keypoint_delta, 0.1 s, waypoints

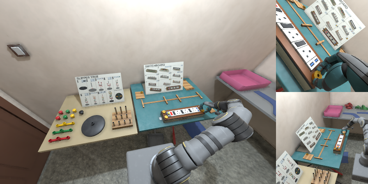R 532 626 438, 0 100 0, -32 0 95, 17, tips 13 23 104, 20 54 105, 5 53 104. Base. Head -10 44. Camera 695, 0 69 72, 100 0 0

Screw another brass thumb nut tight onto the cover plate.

R499499500482500512517500487t501515496i499492498m500494498 B500501500 E503501
